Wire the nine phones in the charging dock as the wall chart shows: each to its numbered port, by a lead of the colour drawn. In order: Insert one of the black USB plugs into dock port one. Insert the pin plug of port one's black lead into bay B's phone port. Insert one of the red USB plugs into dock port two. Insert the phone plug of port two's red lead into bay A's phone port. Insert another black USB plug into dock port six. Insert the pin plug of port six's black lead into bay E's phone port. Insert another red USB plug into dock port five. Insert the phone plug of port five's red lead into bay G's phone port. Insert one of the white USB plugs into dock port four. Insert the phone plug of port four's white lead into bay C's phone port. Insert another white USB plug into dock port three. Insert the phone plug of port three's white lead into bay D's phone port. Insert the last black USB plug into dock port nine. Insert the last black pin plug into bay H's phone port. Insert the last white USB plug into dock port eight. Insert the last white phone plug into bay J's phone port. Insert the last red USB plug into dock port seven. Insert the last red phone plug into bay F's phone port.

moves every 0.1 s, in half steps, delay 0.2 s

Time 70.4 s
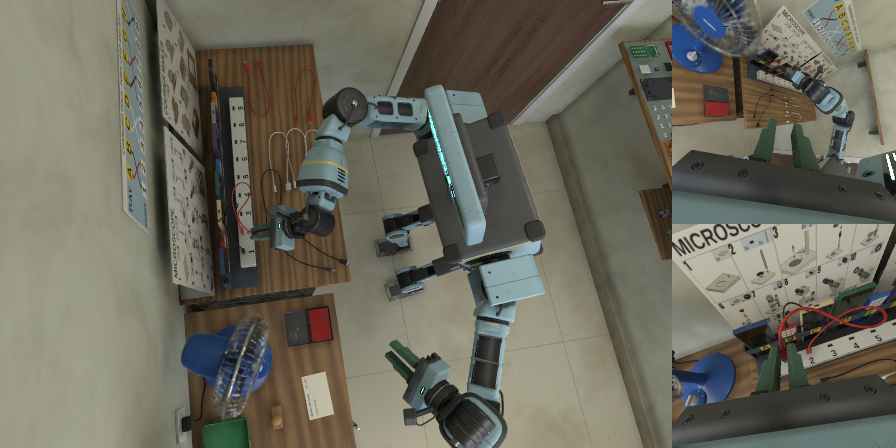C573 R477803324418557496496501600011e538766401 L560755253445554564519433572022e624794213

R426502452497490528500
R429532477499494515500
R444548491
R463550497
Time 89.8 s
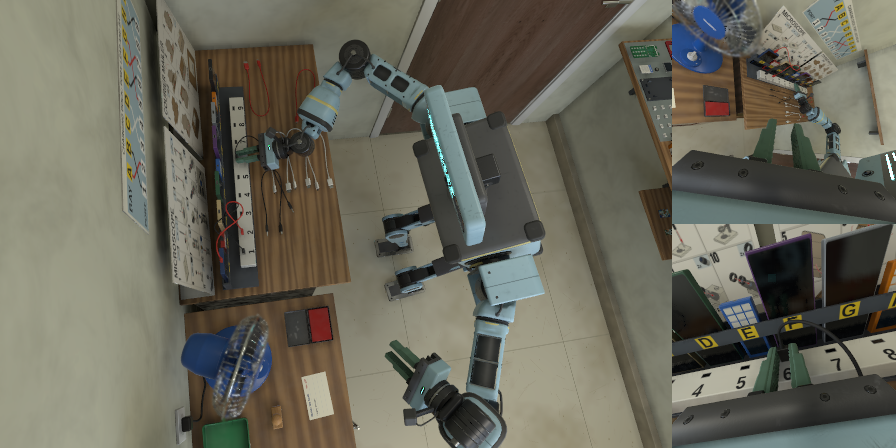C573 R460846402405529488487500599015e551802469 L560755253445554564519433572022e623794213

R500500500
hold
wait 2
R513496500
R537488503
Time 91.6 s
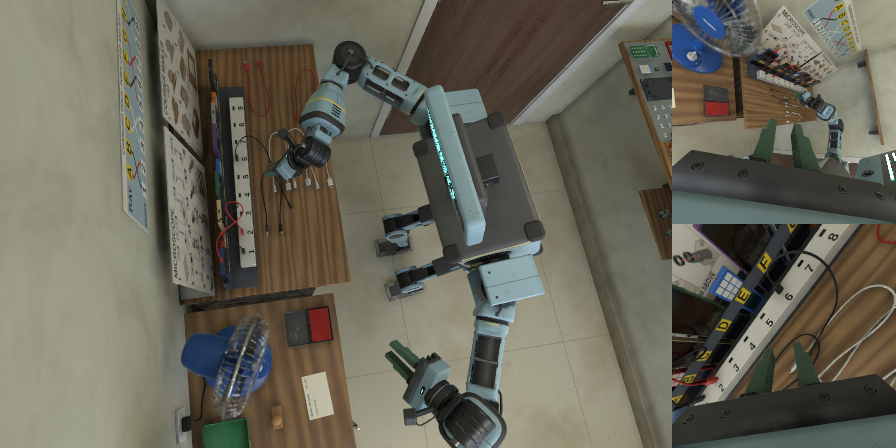C573 R489836386450587504554528579027e541791455 L560755253445554564519433572022e623794213

R546484447470526440500
R544490446470522440500
R539514450475518449500
R529544461483514464500
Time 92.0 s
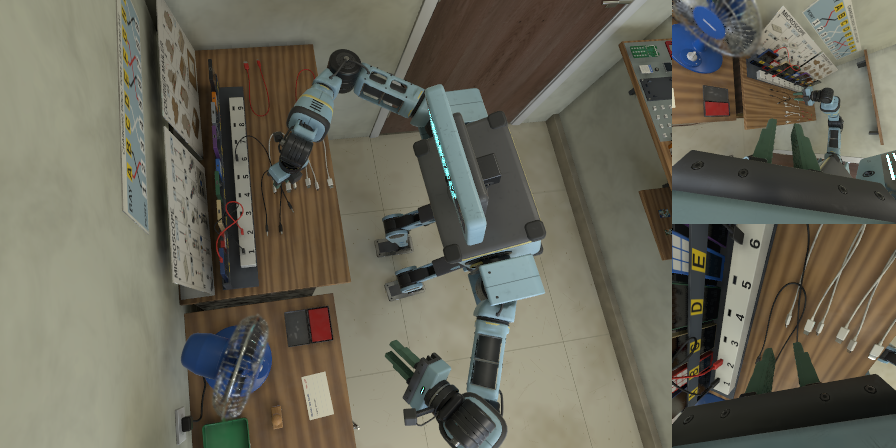C573 R499832374491599489579514560027e538792447 L560755253445554564519433572022e624794213

R519566476490508477500
R511570488
R505564496e503526504
R502556496e503518504
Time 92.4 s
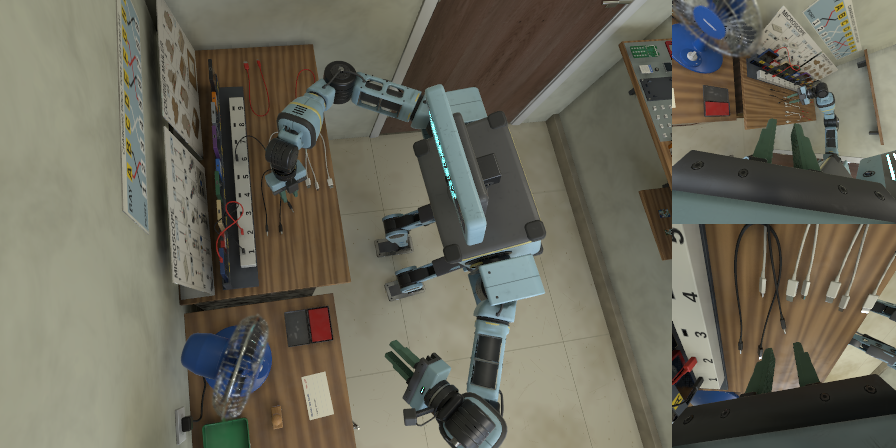C573 R504842367514596477585500552027e537800445 L560755253445554564519433572022e624794213

R501538498
R501516498
R500506500
hold
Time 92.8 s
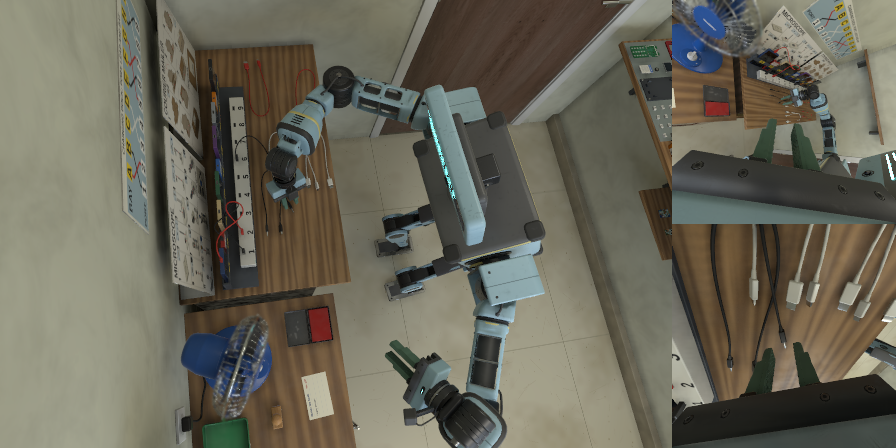C573 R505852366514596477585500552027e537803445 L560754253445554564519433572022e623794213

hold
R495512509500506500500
R493524517500510500500
R495530513500508500500
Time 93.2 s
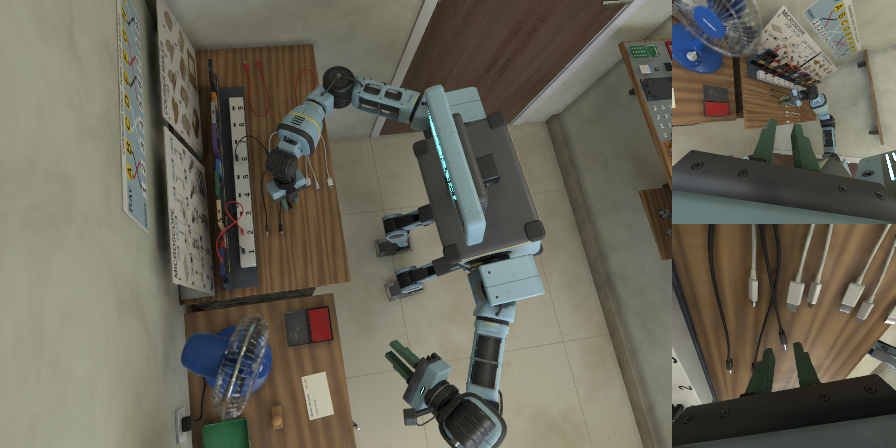C573 R505853366514596476586500552027e537804445 L560755253445554564519433572022e624794213

R497524505500504500500
R499520502
R500514500
hold
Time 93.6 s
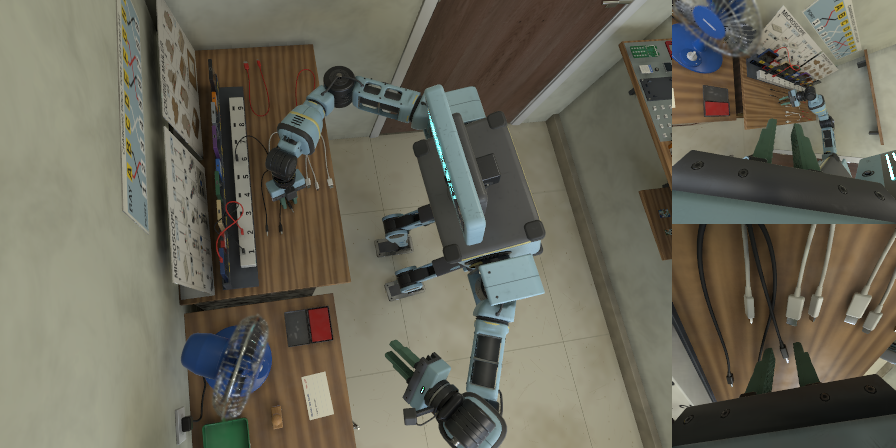C573 R504858368513596476588500547027e538806447 L560755253445554564519433572022e624794213

hold
hold
R500504500500500500473
R500500500
hold
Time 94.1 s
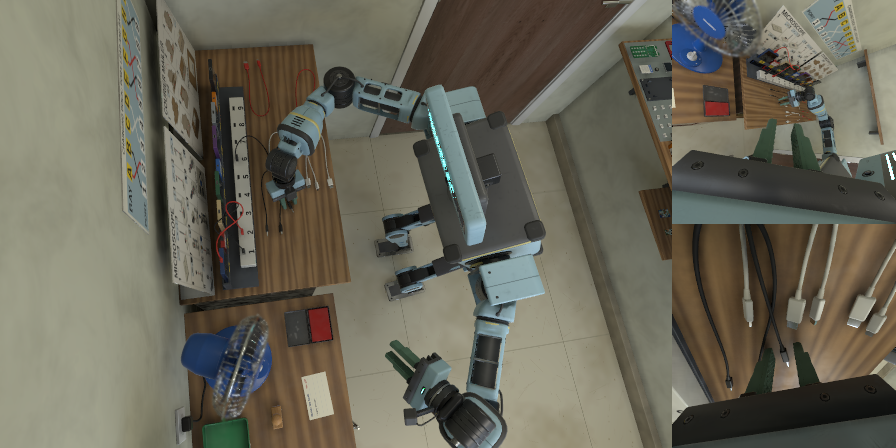C573 R504859368513596476588500547027e538806447 L560755253445554564519433572022e624794213

R500500500
hold
hold
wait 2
R500474500
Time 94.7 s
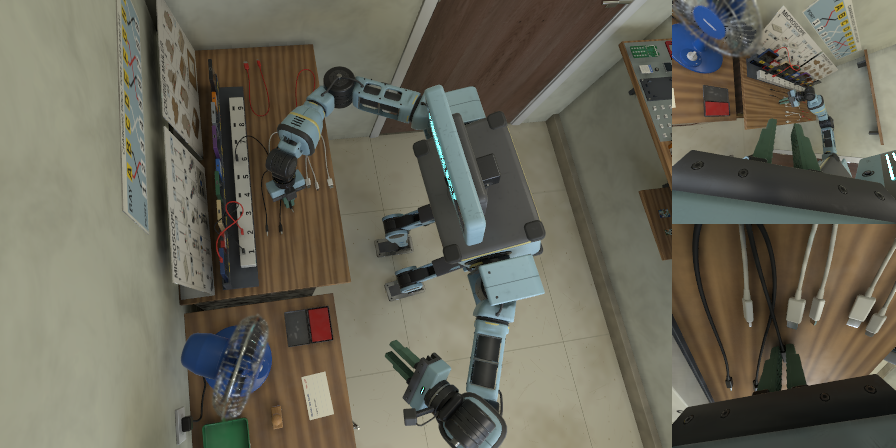C573 R504859369513596476588500547008e538806447 L560755253445554564519433572022e624794213

R496446503501498503500
R485420508503492515500
R472410515505484530500e499446511
R455420522510476546500
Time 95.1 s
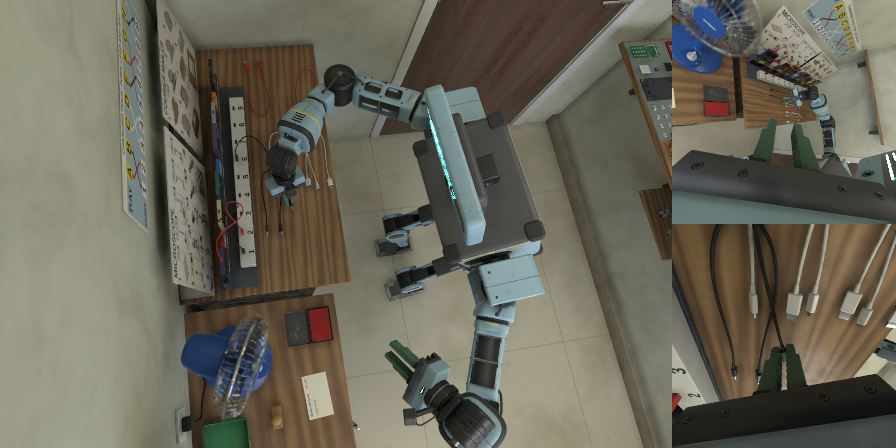C573 R502849369509597477587504550008e538802447 L560755253445554564519433572022e623794213

R445436528513470557500
R441448528516466560500
R441448528519466559500
R441448528521466560500
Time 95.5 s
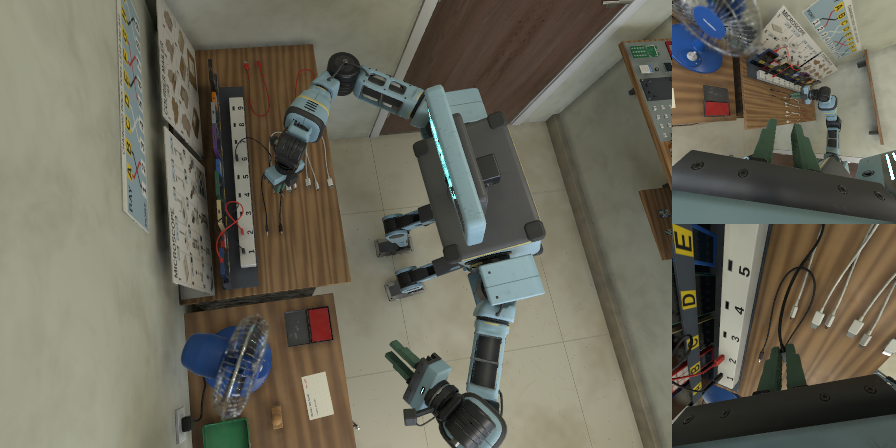C573 R492834375475596485568528568008e539793452 L560755253445554564519433572022e624794213

R443446527523466559500
R445446528529466558500e514478525
R445446528531468557500e517480529
R446444526532470555500
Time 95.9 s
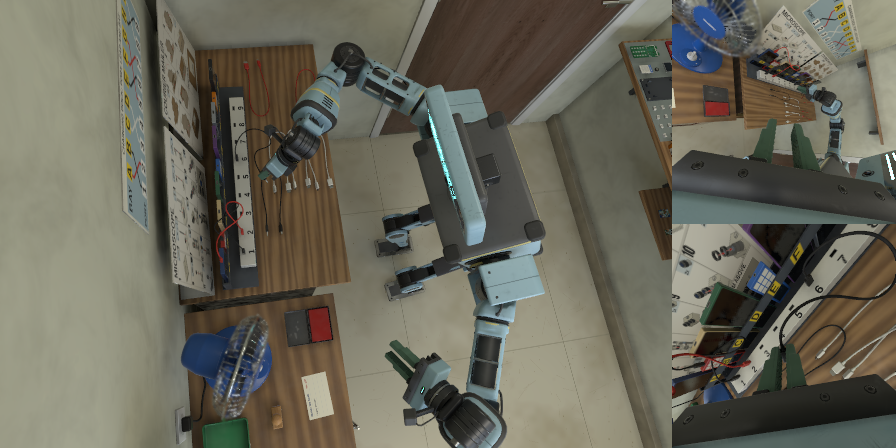C573 R479822381439579491533536588008e542788457 L560755253445554564519433572022e624794213

R449444525534470556500
R450446523537472555500
R446450522536474552500
R434478513527480539500
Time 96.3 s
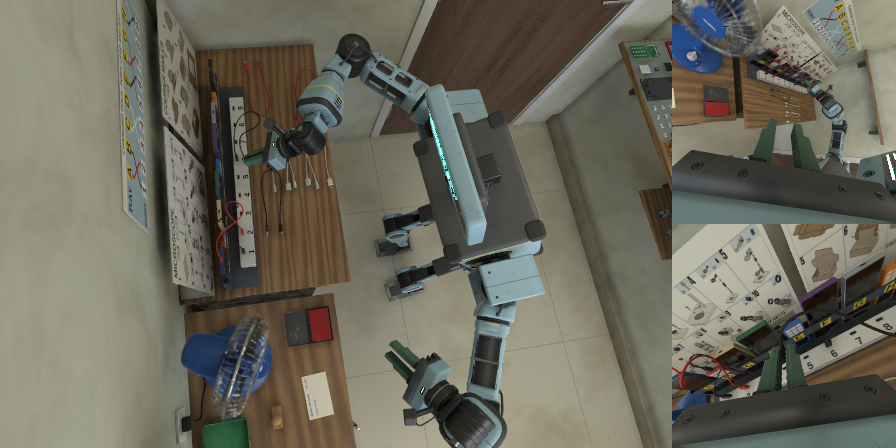C573 R468810387414551492501517599008e546787462 L560755253445554564519433572022e624794213

R423510505517486527500
R426536495509492514500
R441548492
R463548494
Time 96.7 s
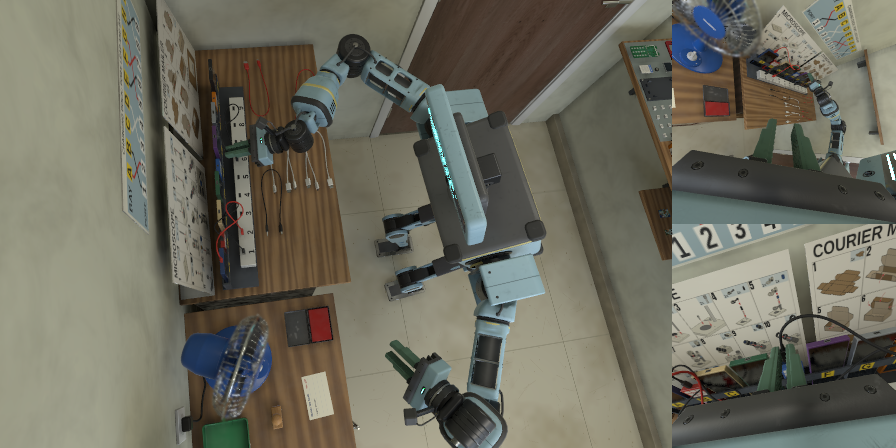C573 R453810389407534488488500599008e545790461 L560755253445554564519433572022e624794213

R481542497e494514490
R494524499
R500508500
hold
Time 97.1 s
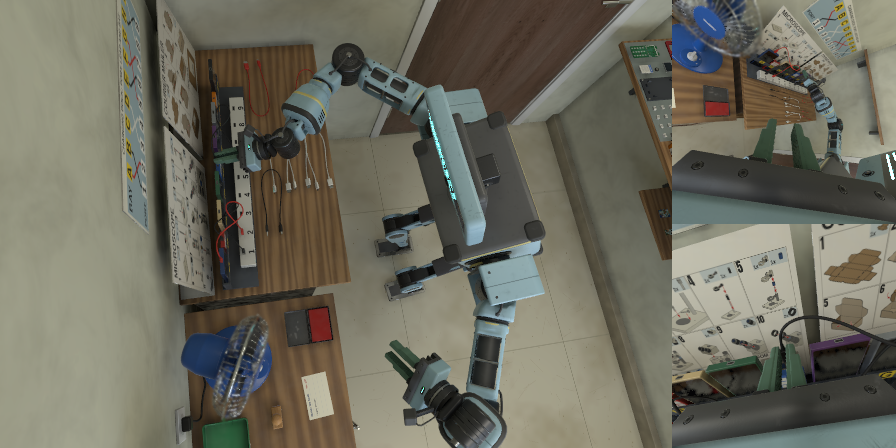C573 R448819388407534488488500599008e543794458 L560755253445554564519433572022e623794213

hold
R501508498501500503500
R502514496500500504500
R502516496
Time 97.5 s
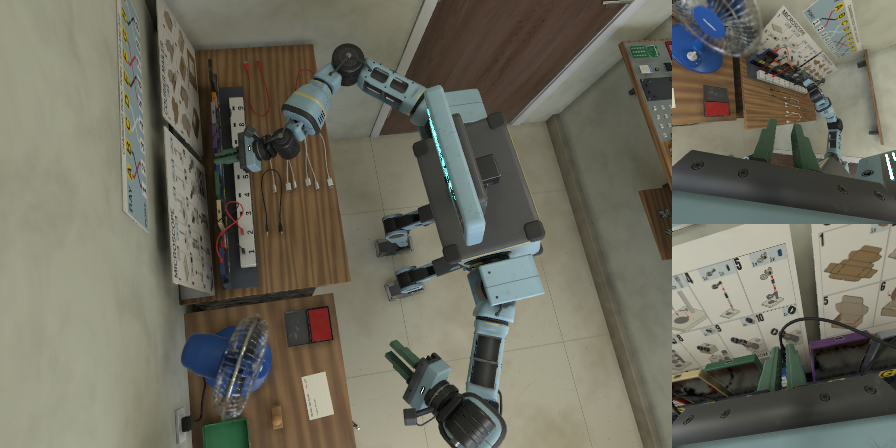C573 R448819388406533488488500599008e543794458 L560755253445554564519433572022e623794213

R501512498
R500510500
R500510500
R500512500
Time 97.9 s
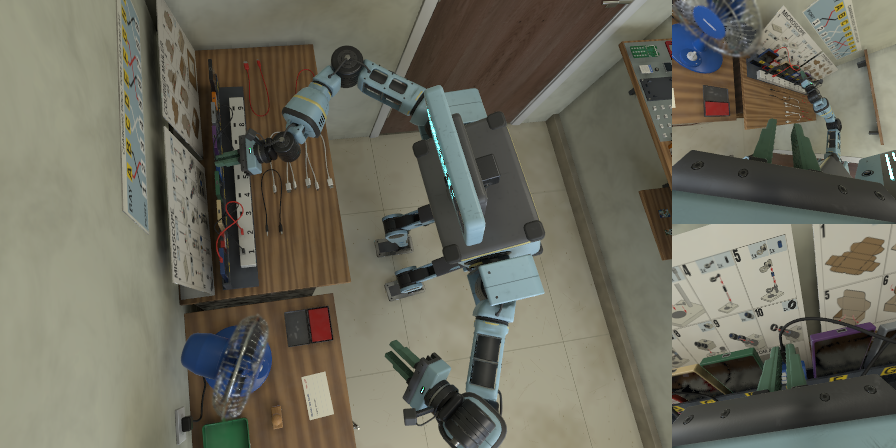C573 R448822387406532488488500599008e542796458 L560755253445554564519433572022e623794213

R500516500
hold
R503512499
hold
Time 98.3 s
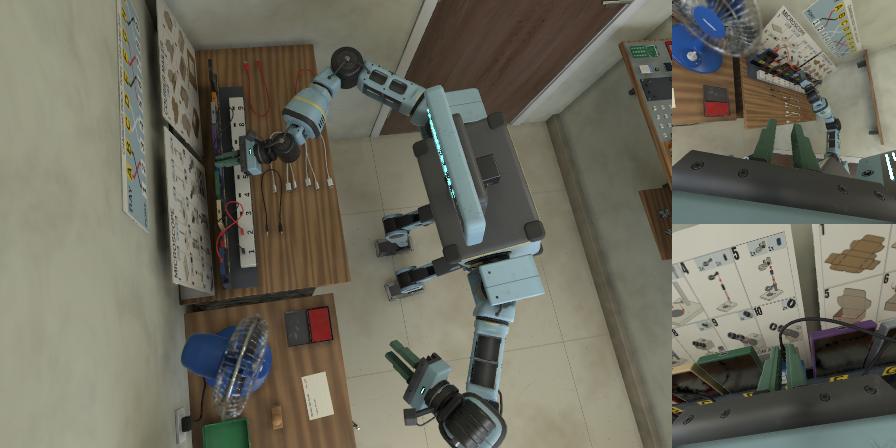C573 R448823387405530488488500599008e542797458 L560755253445554564519433572022e623794213

hold
R503520499
R503528499
R503534499
R503540499
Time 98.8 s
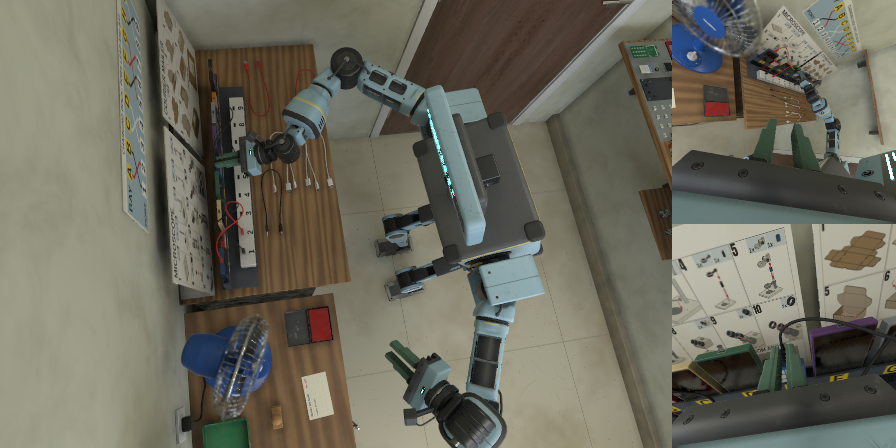C573 R448824387405530488488500599008e542798457 L560754253445554564519433572022e623794213

R503540499
hold
R500524500
R501516498
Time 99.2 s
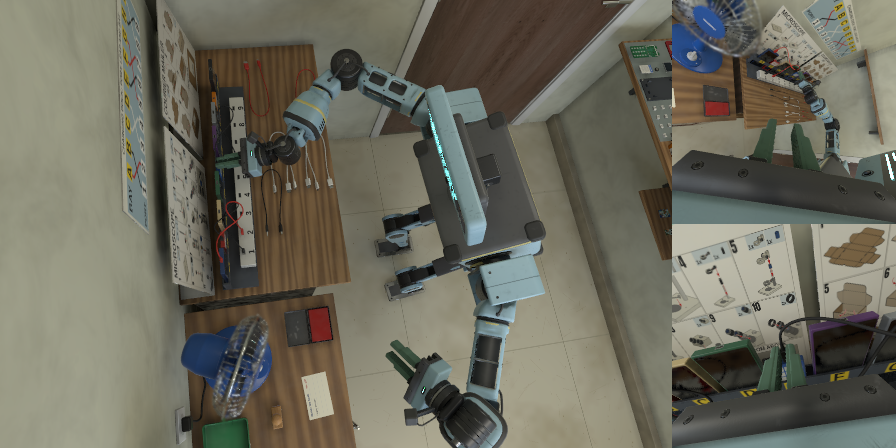C573 R448825388405528488488500599008e542799457 L561754253445554564519433572022e623794213

R501510498
R503506499
hold
R503504499
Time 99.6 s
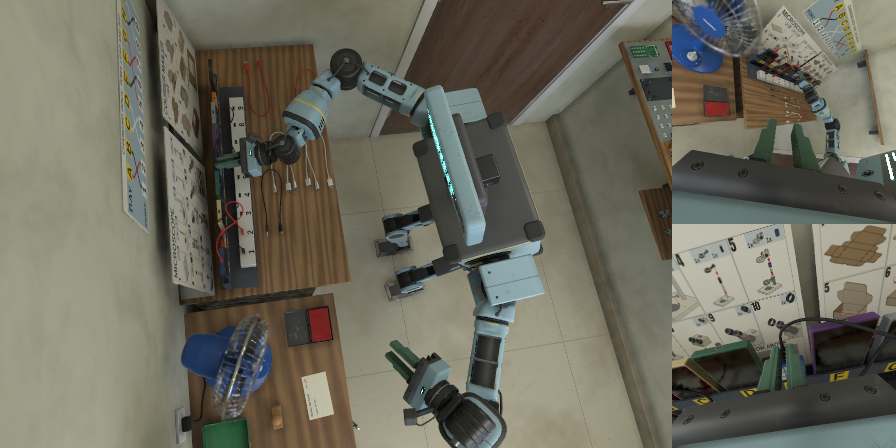C573 R448825387405530488488500599008e542798457 L560755253445554564519433572022e623794213

hold
hold
R503504499501500498520
hold
hold
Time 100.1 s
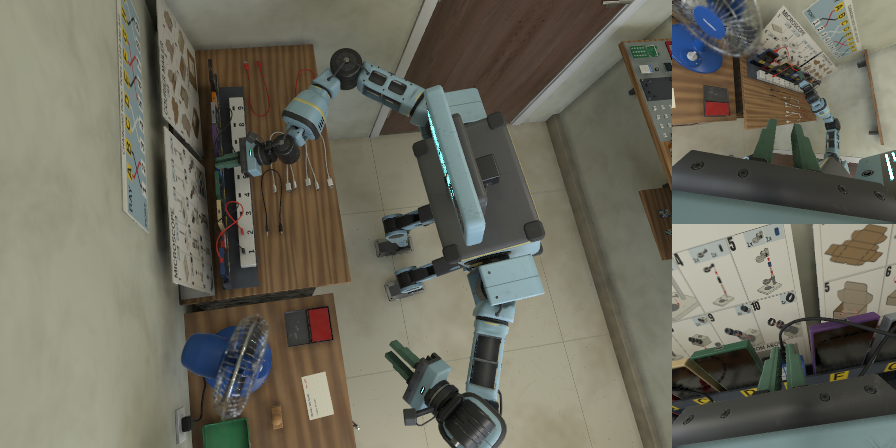C573 R448825387406531488488500599008e542798457 L560755253445554564519433572022e623794213

hold
hold
hold
R512496502
